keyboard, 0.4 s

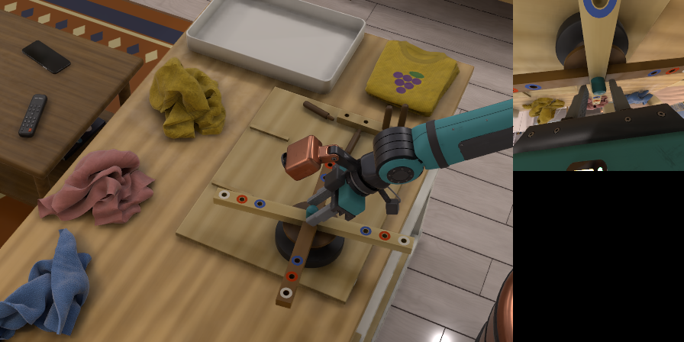R 133 1240 973, -61 79 5, -9 -1 -100, 38. Camera 1348, 1 76 65, 100 -2 0

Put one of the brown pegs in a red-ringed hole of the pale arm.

> d22 r32 w13 e1 l2
